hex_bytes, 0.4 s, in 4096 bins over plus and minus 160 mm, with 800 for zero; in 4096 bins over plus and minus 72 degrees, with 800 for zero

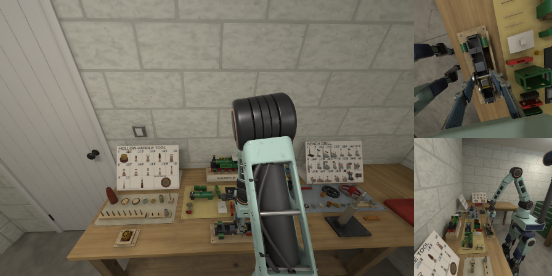R 153 680 388, 0 100 1, -3 -1 100, 49. Base. Camera 759, 0 48 88, 100 0 0

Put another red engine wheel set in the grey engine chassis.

7FF7F5858800800800BA0800800800
